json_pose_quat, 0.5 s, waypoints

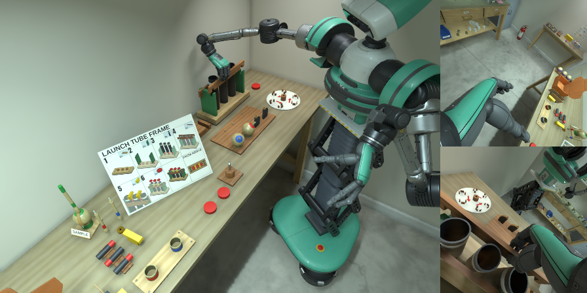R 329 -587 237, 2 -2 -100, -59 81 -3, 7, tips 16 35 124, 21 57 125, 4 56 125, -13 55 122, -27 54 109. L 440 340 452, 72 -43 -54, -21 -88 42, 96, tips 15 12 123, 21 -106 124, 4 -106 125, -13 -107 122, -28 -104 102. Base. Camera 843 682 1057, -24 -67 -70, -91 40 -6
{"right": {"position": [0.329, -0.587, 0.237], "rotation": [0.006, -0.311, 0.950, -0.014], "gripper": 0.007, "thumb": [0.016, 0.035, 0.124], "index": [0.021, 0.057, 0.125], "middle": [0.004, 0.056, 0.125], "ring": [-0.013, 0.055, 0.122], "little": [-0.027, 0.054, 0.109]}, "left": {"position": [0.440, 0.340, 0.452], "rotation": [0.241, 0.878, -0.004, 0.413], "gripper": 0.096, "thumb": [0.015, 0.012, 0.123], "index": [0.021, -0.106, 0.124], "middle": [0.004, -0.106, 0.125], "ring": [-0.013, -0.107, 0.122], "little": [-0.028, -0.104, 0.102]}, "base": [0.000, 0.000, 0.000]}

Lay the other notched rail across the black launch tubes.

{"right": {"position": [0.328, -0.592, 0.224], "rotation": [0.013, -0.300, 0.954, -0.016], "gripper": 0.000, "thumb": [0.015, 0.053, 0.117], "index": [0.021, 0.047, 0.121], "middle": [0.004, 0.053, 0.123], "ring": [-0.013, 0.053, 0.121]}}
